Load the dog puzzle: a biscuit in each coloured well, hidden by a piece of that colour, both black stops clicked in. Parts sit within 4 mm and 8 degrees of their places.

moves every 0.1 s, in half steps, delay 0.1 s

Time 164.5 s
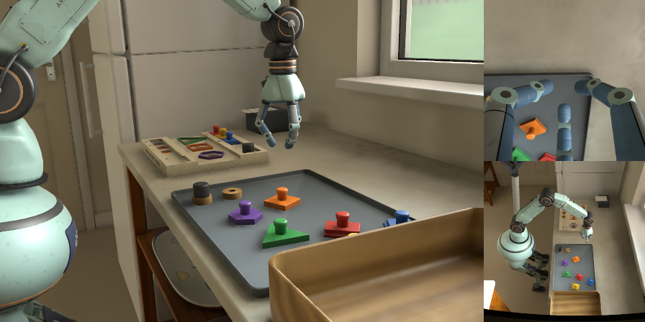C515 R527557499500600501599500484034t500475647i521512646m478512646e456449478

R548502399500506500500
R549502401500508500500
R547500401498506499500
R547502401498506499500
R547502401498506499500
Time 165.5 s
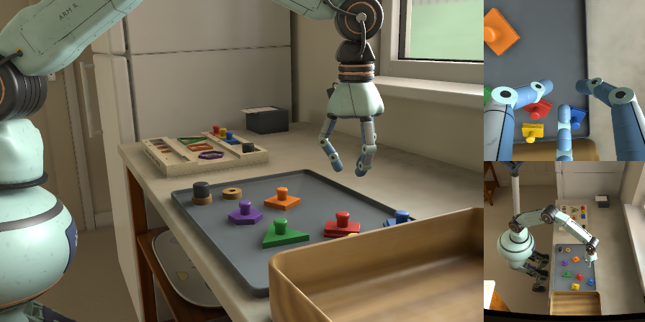C515 R553558444499600500596501473034t500474647i522513647m478512647e473466454

R546508409500506500500
R540512417501506498500
R529514436499504497500
R518512460
R512508479498502499500
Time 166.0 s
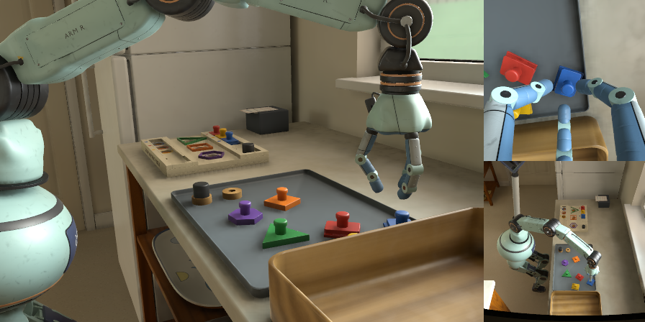C515 R563561425500600501595500469034t500474647i522513647m478512647e480481443

hold
hold
hold
R501506498
R502516496
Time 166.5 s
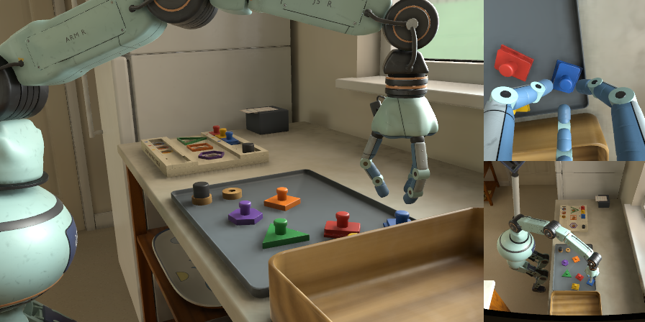C515 R563562423500600500595500468034t500474647i522513647m478512647e480483443

R503530497
R503540499t500506500i496497500m504498500
R500536500
R500524500m505498500
Rt500506500i496498500m505498500
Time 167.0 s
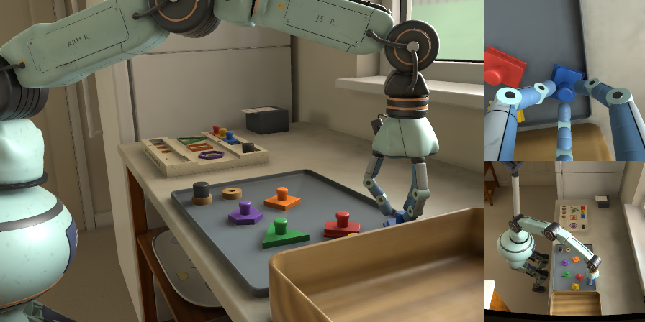C515 R564570423500600500595500468026t500480647i518510647m481511647e481487442

R500504500t500505500i496498500m504498500
Rt500505500i496498500m504497500
Ri496498500m502498500
Rt500501499i499500499m501499499
Rt500507497i492496496m508495496
R500498500t500513493i486492491m515491491
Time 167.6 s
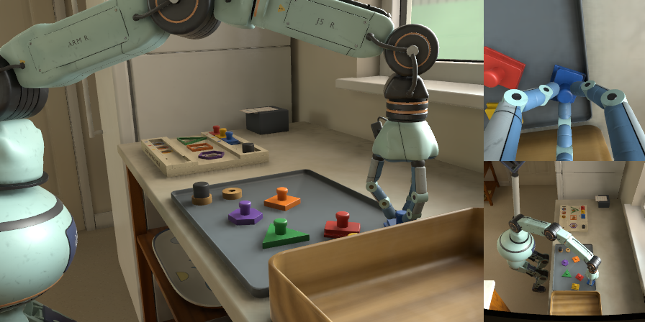C515 R564570423500600500595500468019t500484647i515509647m484509647e481487442

R500488500t500516492i481489489m520488488
R499474502t500511495i487492493m514492492
R496452505
R489436510500498500500m513492493
R468442532500496500500t500510495
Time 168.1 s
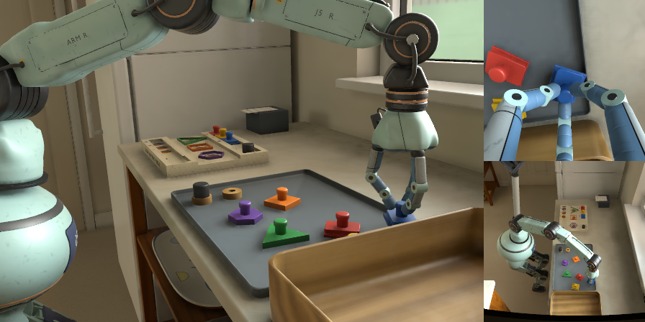C515 R563562424500600500595500469016t500486646i514508646m486509646e479481443

R447458555500492500500
R430474574499490502500t500511495m514492492
R423488579499490502500t500512494i485491492m516491491
R422496581502490501500t500514493i483490490m518490490
R423498579502488501500t500515492i482490489m519489489
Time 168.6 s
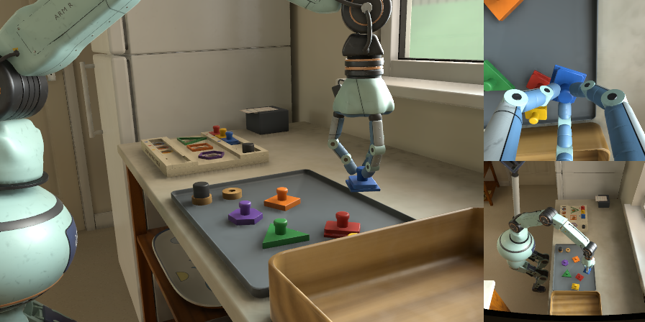C515 R547554441501600499597499476015t500486646i514508646m486509646e465456455

R423500579501488503500
R423500579501490503500m518489489
R423500579501490503500
R420498580500490500500
R423498579500490500500
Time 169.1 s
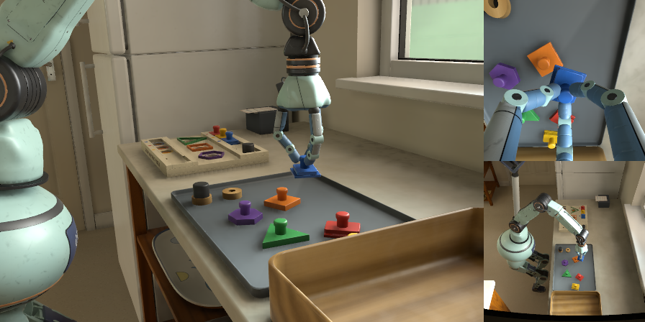C515 R525554462500600500599500486015t500486646i514508646m486509646e451443465

R424500580501488503500
R425500578501488503500
R423500579502490501500
R420500580502490501500
R423498579501490503500t500513494i484491491m517490491
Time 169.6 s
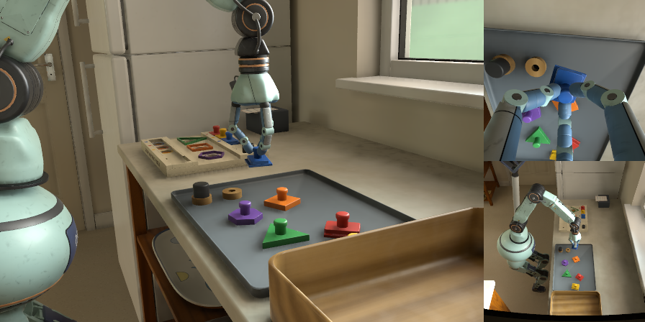C515 R504554484501600500600499497015t500486646i514508646m486509646e437435471

R423498579501490503500t500514493i482490489m518489489
R425500578500488500500
R424500580500488500500
R422500581502490501500
R425500578502490501500
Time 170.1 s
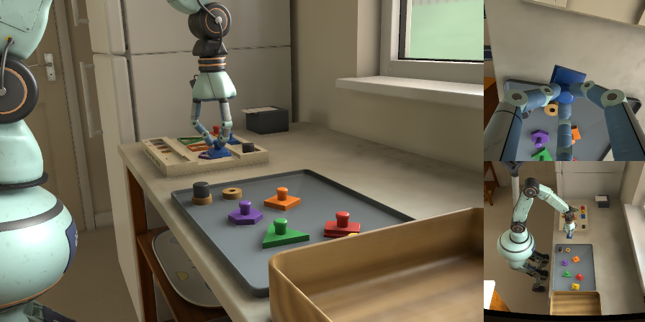C515 R482554506501600499600499507015t500486646i514508646m486509646e427431475

R425500578501488503500
R426504576501490503500
R434510569502492501500
R449522556502492501500
R465534539
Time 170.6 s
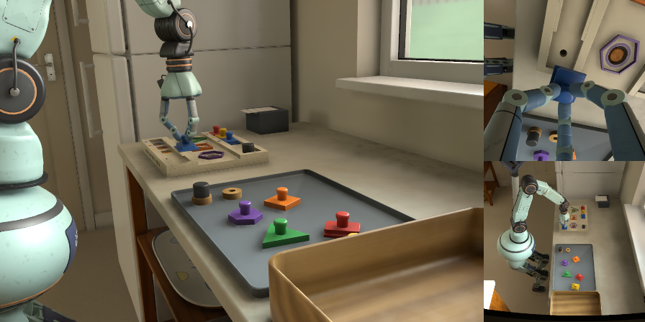C515 R462556525501600500599499516015t500486646i514508646m486509646e424431480

R483534519501498503500
R493528506t500512494i485492492m516491491
R500516500t500510495i487493493m514492492
hold
hold
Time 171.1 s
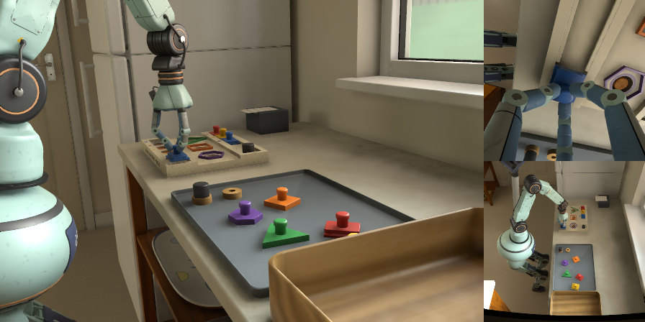C515 R459563529500600500598500518015t500486646i514508646m486509646e426433484

hold
hold
R502500501500498500500
R502506501
R502512501
R500516500
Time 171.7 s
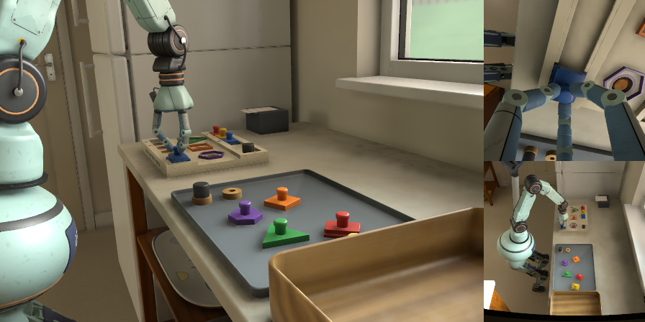C515 R459564529499600500598501519015t500486646i514508646m486509646e427434485

R500514500
R500508500
hold
Rt500512494i486492492m515492491
Rt500513494i484491491m517491490
R499502502t500515493i482490490m519490489
R496502509
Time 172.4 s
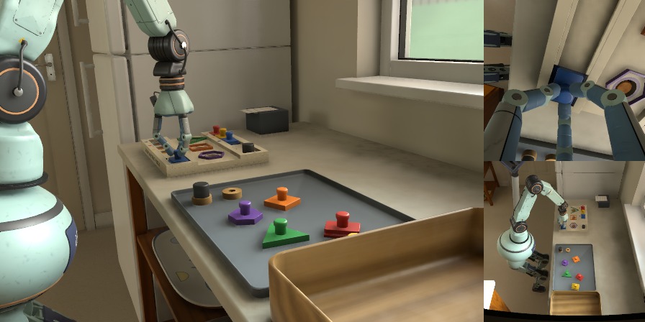C515 R459566529500600500598500519015t500486646i514508646m486509646e428434486

R493502521
R485502539
R479502556
R473502569
R470502576
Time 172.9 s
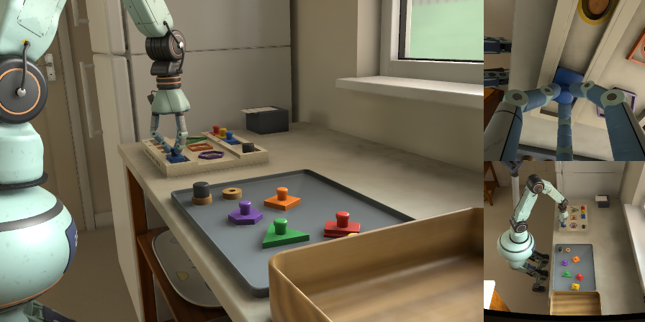C515 R454566541500600500598500519015t500486646i514508646m486509646e428436492

R468502580
R468502580
R469502578
R468502580
R469502578
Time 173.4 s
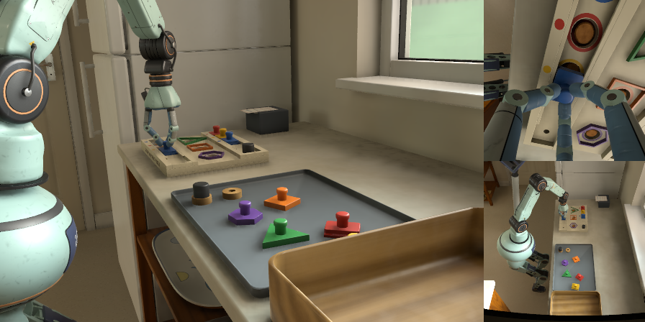C515 R446566561500600500598500519015t500486646i514508646m486509646e426442504

R468502580
R469502578
R470502576
R473502569
R479502556501500498500
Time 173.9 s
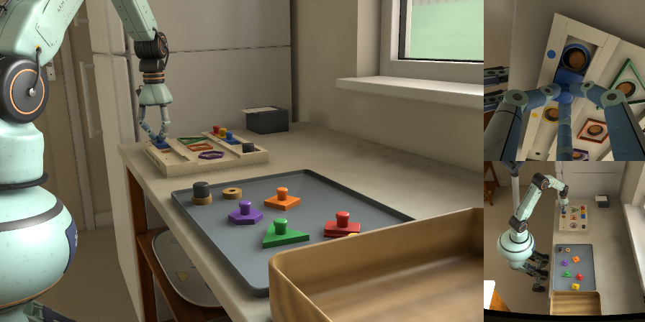C515 R437566582499600500598501519015t500486646i514508646m486509646e423449516

R486502542
R489502528
R496502514502500501500
hold
hold
